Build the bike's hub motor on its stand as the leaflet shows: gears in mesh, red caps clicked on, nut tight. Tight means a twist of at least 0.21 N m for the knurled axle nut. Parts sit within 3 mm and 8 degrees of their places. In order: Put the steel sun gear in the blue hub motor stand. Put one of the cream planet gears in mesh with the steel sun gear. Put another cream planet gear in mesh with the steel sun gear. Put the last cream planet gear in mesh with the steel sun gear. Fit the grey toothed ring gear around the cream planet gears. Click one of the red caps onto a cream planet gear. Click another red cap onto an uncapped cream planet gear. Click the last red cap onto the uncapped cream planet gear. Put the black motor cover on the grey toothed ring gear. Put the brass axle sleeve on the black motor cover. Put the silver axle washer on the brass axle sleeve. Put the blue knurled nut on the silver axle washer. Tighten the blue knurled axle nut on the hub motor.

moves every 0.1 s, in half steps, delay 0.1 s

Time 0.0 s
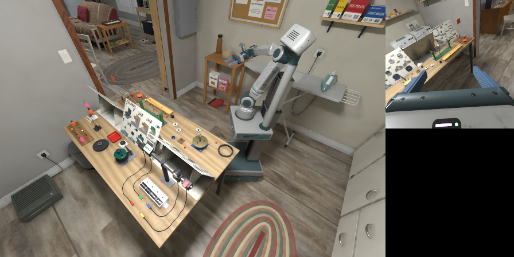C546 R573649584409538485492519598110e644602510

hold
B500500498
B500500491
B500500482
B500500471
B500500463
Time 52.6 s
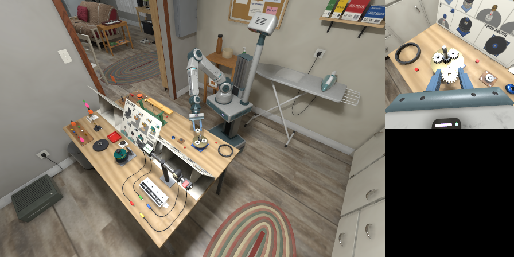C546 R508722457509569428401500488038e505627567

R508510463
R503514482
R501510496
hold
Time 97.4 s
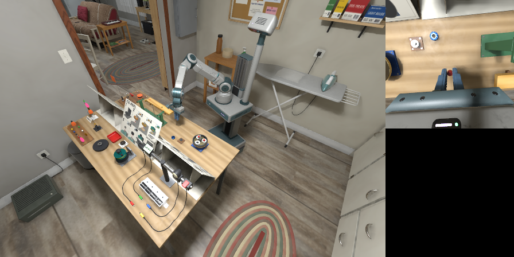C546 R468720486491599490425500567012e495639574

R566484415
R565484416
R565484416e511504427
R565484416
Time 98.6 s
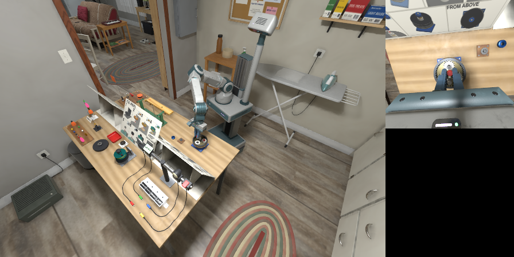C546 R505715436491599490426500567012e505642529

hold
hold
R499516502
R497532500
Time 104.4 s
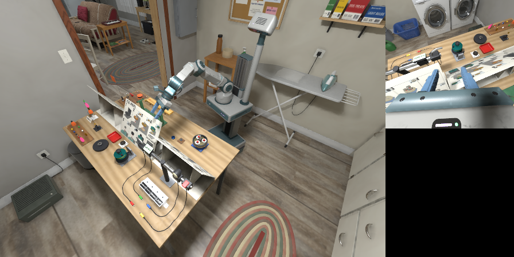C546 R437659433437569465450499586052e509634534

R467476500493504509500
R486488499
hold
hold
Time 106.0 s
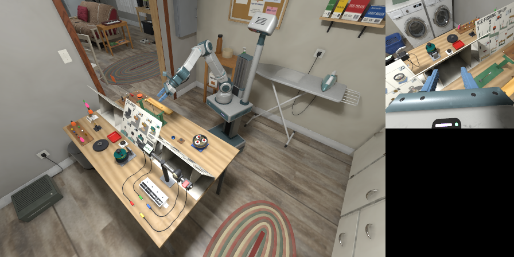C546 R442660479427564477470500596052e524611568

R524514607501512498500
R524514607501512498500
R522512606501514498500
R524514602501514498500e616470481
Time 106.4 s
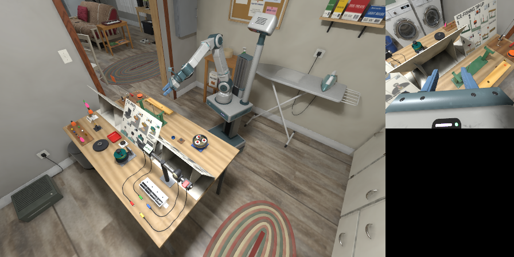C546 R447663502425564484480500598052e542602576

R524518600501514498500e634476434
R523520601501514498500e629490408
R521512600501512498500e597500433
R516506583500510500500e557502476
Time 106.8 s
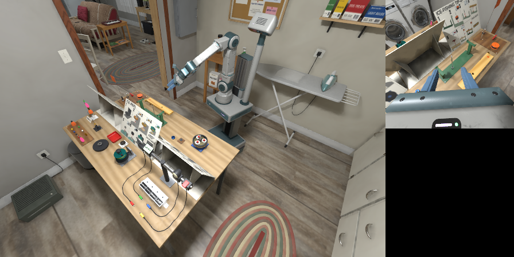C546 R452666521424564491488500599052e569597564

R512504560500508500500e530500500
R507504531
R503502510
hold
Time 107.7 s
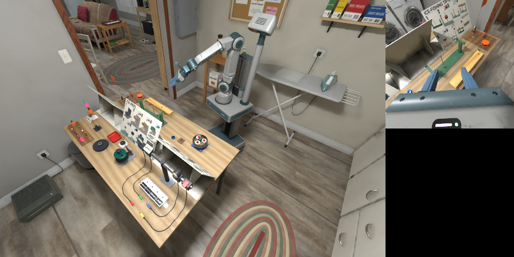C546 R455667534424564495494500600052e578598562

B500500522
B500500529
R501500498 B500500535
B500500540
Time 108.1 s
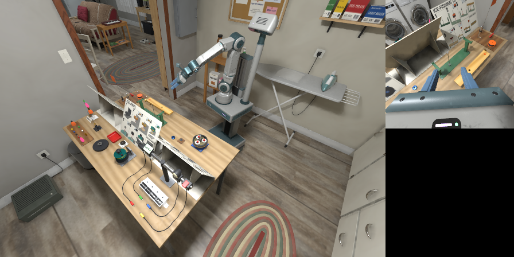C546 R458667525424564490487500599052e579598561

B500500545
R500500500 B500500551
B500500556
B500500560
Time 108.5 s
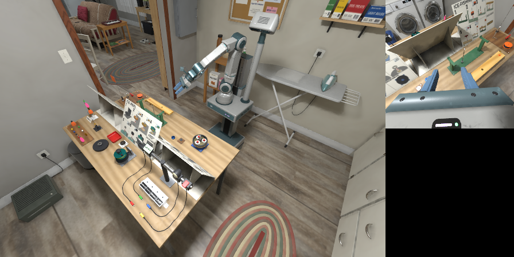C546 R467667507426564479473500596052e582598560

B500500565
R500500500 B500500569
B500500573
R502500499 B500500577
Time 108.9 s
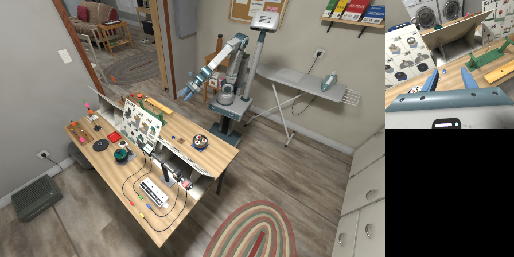C546 R481667488431564467457500590052e585598560

B500500580
B500500582
B500500584
B500500586
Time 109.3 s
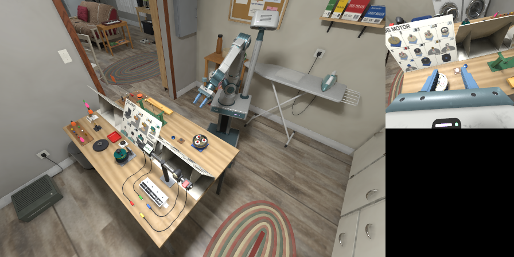C546 R509667464442564450435500576052e590598560

B500500587
B500500588
B500500588
B500500588
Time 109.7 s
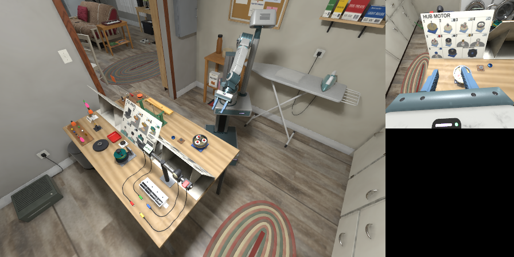C546 R542667448456564437418500557052e595598562

B500500586
B500500585
B500500583
B500500581
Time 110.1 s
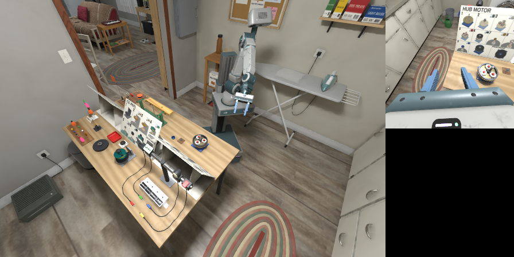C546 R576667441474564428406500534052e600598565

B500500578
B500500575
B500500571
B500500567
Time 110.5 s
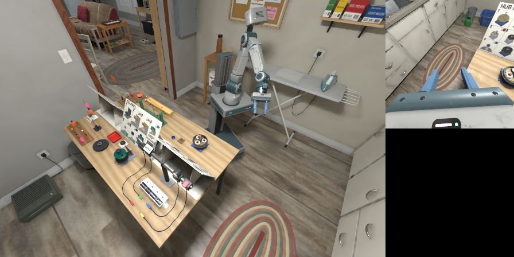C546 R605667442489564424401500515052e603598568

R498500499 B500500562
B500500557
B500500552
B500500547
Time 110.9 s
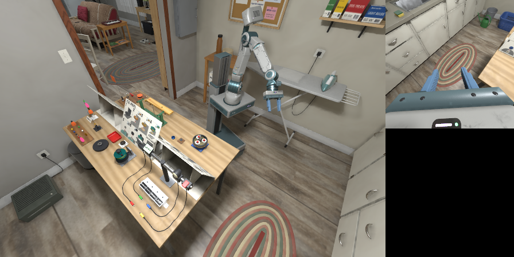C546 R630667448503564424400500496052e605598572

B500500541
B500500535
R499500499 B500500529
B500500523
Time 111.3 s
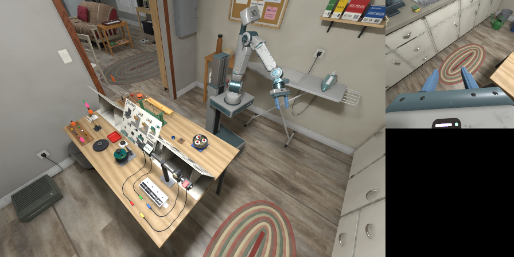C546 R648667455514564425402500482052e606598574

B500500517
R497500500 B500500510
hold
B505500500
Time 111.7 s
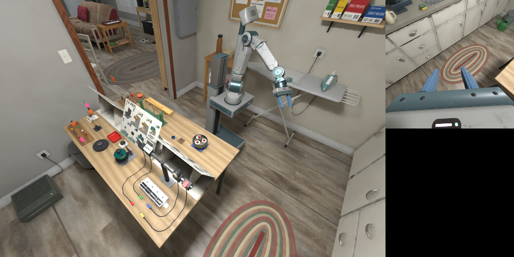C546 R653667458517564425402500478052e606598575

B513500500
B523500500
B532500499
B541500499
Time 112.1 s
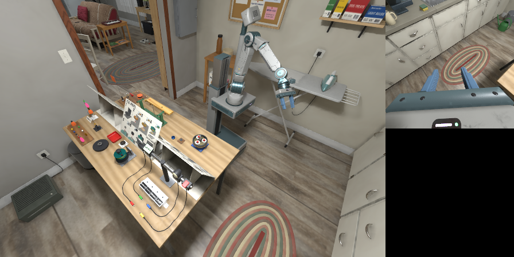C546 R656667454517564425402500478052e610598571

B548500500
B555500500
R501500499 B560500500
B565500500
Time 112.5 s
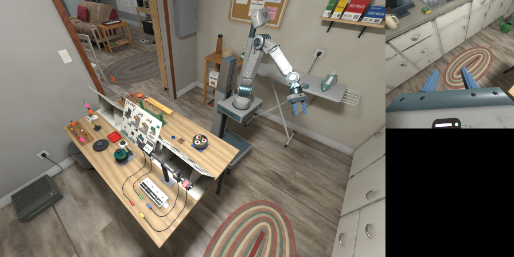C546 R672667437517564425402500478052e623598557

B568500500
B570500500
B570500500
B569500500
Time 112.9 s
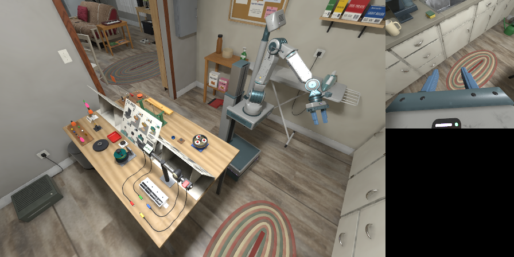C546 R689667418517564425402500478052e642598535

B567500500
B564500500
B559500500
B553500500
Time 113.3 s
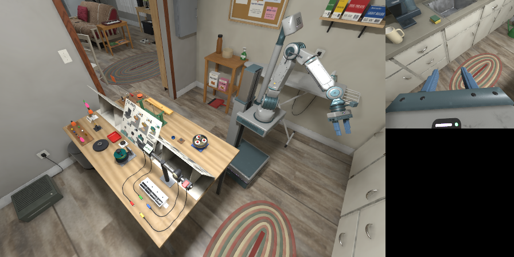C546 R711667394517564425402500478052e662598514

B546500500
B538500500
B529500500
B520500500
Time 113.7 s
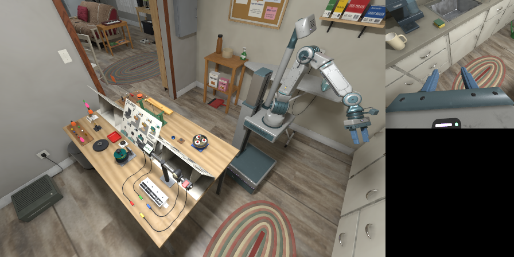C546 R724667380517564425402500478052e676598499

B511500500
B504500498
B504500493
B509500486
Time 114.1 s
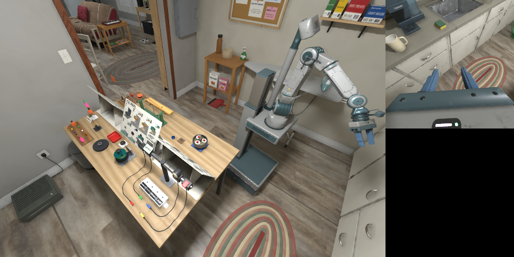C546 R726667377517564425402500478052e679598495

B515499478
R500502497 B520499470
B525499464
B529499459
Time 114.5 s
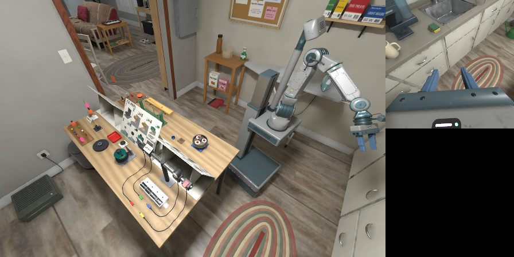C546 R722667369512564424401500484052e683598489

B533498452
R498500499 B538498446
R497500498500502500500 B542497441
B545497437
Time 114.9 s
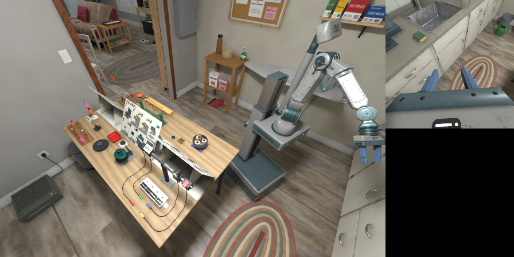C546 R710667348500564423400500500052e690598475

B548497432
B551496429
B553496424
B555496421
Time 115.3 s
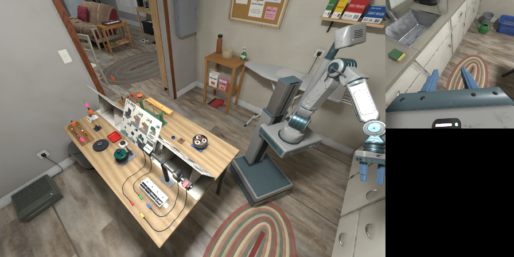C546 R689667324483564425402500522052e696598453

B557495420
B559495417
B560495416
B559495417
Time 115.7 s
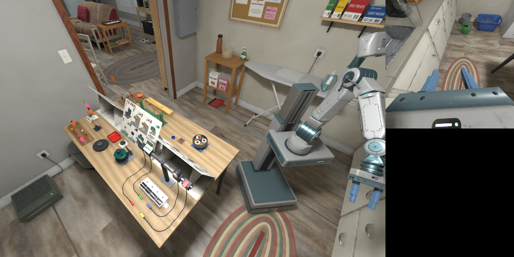C546 R664667304467564431410500543052e697598425

B558495415
B558495417
B558495419
B556495420
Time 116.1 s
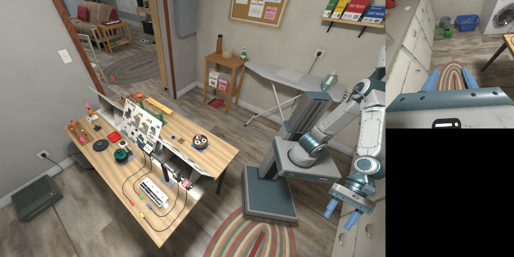C546 R624666287449564443425500566052e692598397

B554495424
B552496428
B549496432
B546496435
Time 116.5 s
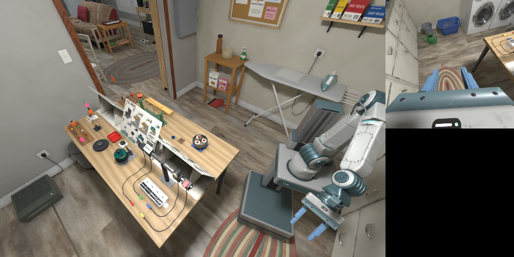C546 R590666282437564456442500582052e680598373

B543497440
B539497447
B535497453
B530498458
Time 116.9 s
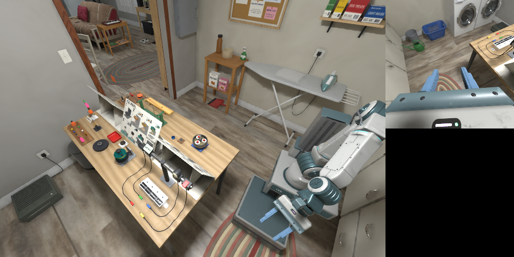C546 R562666285430564468458500591052e667598356

R498504497 B526498467
R506500501 B521499474
B516499481
B512499488
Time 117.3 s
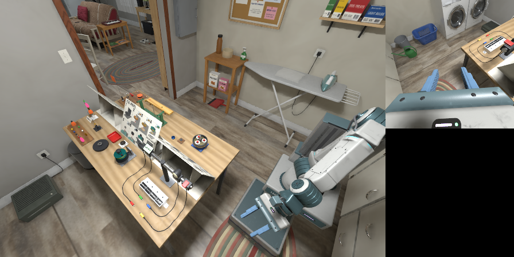C546 R546666288427564476468500595052e658598347

R502502499 B507499492
B503499498
B504499499
R502502499500498500500 B509499499
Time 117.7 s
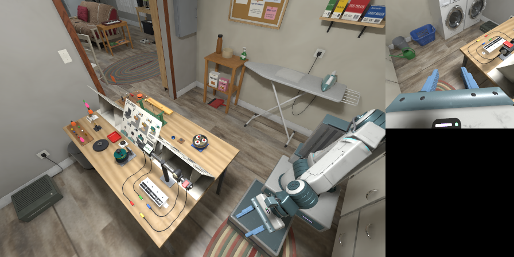C546 R543666287427564477470500595052e656598344

B516499500
B522499503
B528499506
B533500509
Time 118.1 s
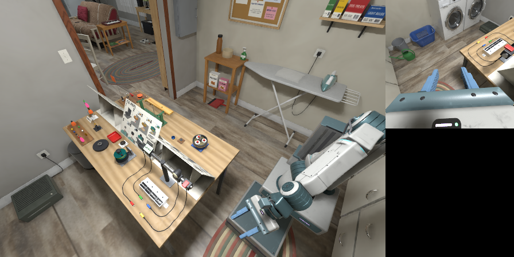C546 R538666286427564477471501596052e651598340

B538500511
B543501511
B548501510
B552501510
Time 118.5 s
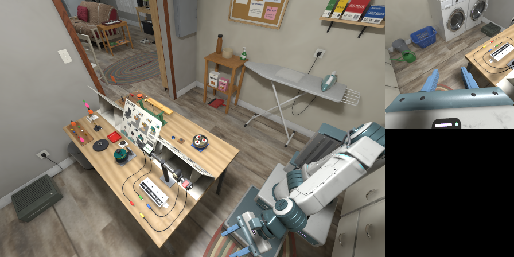C546 R525666270427564477470500596052e640598328

B556502508
B560502508
B564502505
B567502503
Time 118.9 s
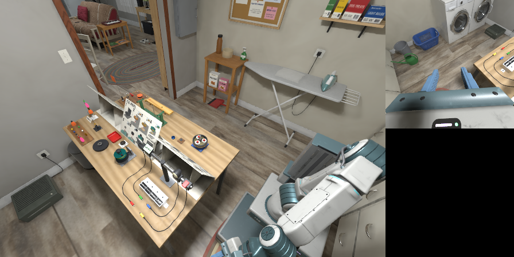C546 R509666252427564477470500595052e624598311

B569502502
B571502501
B573502500
B575502499
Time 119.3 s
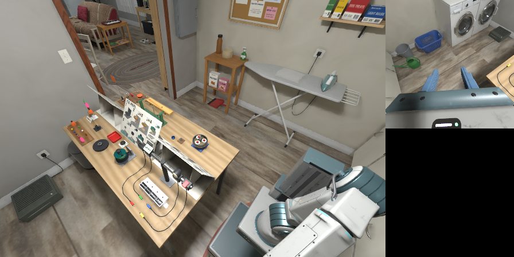C546 R490666229427564476469500595052e604598289

B575501498
B575501497
B574501497
B574501498
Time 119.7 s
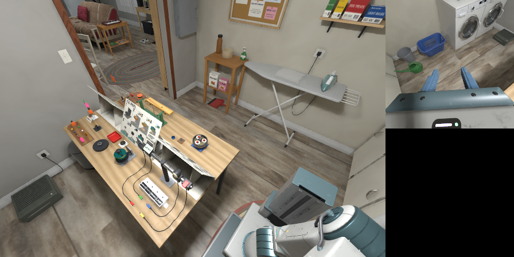C546 R468666204427564476469500595052e583598265

B573501497
B571500498
B568500498
B566500499
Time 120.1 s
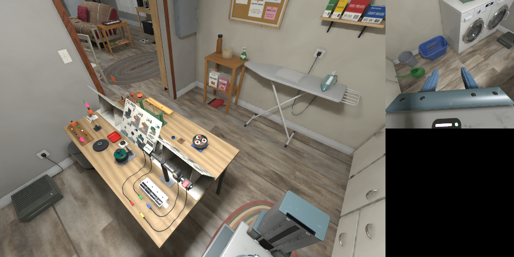C546 R447667182427564476469500595052e562598242

B563500500
B560500500
B556500500
R503500500 B552500500
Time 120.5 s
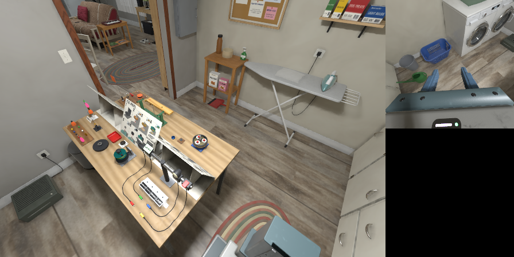C546 R431667164427564476469500595052e543598222

B547500500
B542500500
B537500500
B532500500
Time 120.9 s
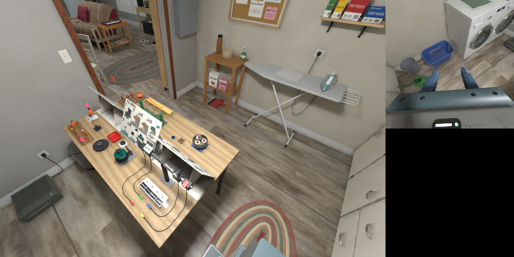C546 R414667147428565476469500595052e530598207

B527500501
B521500501
B515500501
B509500500
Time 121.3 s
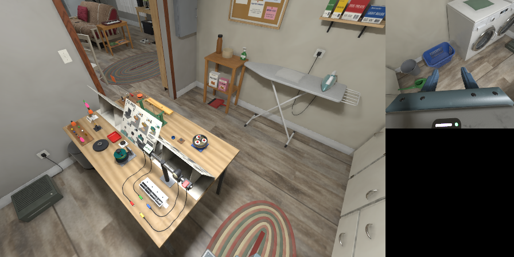C546 R409667140427564476469500595052e522598198

hold
hold
hold
hold
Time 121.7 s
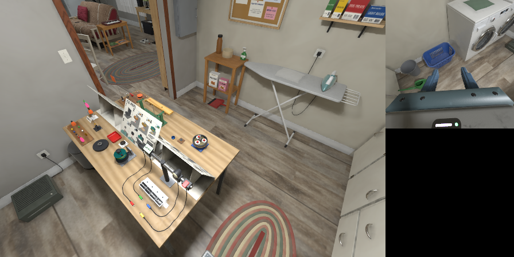C546 R407667138427564476469500595052e520598196

hold
hold
hold
hold
B501500498
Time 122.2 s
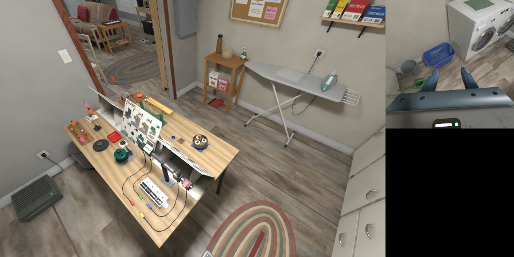C546 R407667138427564476469500595052e520598196

B505500493
B511500485
B517500477
R500500503 B522499469
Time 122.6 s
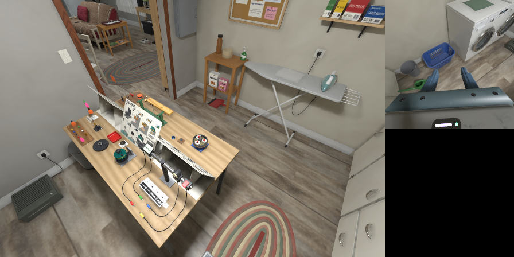C546 R405667138427564477470500596052e519598195

R501500504 B527499462
B533499457
B537498453
R500500503 B541498446
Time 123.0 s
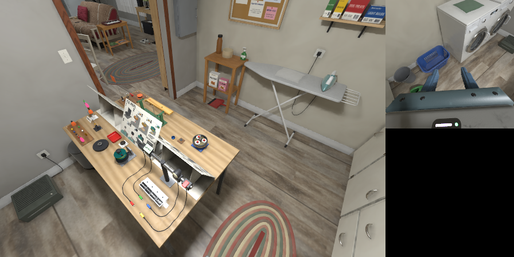C546 R389667143425564485480500598052e509598187

B545497441
B550497437
B553496432
R502500504 B556496428
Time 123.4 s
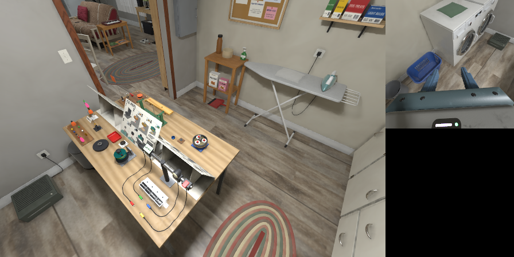C546 R365667154423564498498500600052e490598177

B558496425
B561495422
B563495419
B565494418
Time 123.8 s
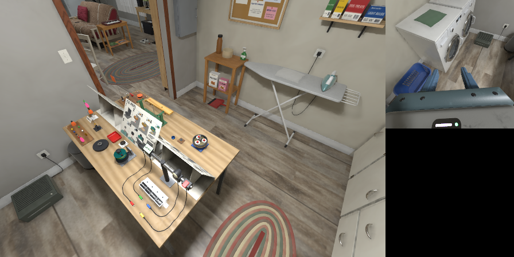C546 R336667175425564515520500598052e463598169

B566494418
R503498503 B566494416
B566494418
B566494417
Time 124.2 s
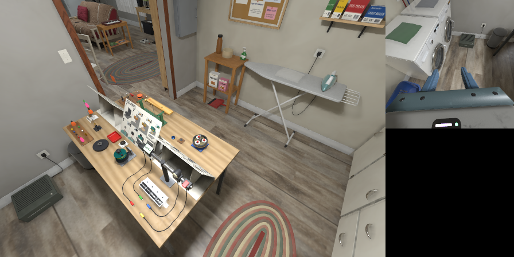C546 R311666204431564534544500590052e432598168

B566494418
B564495420
B563495422
B561495423
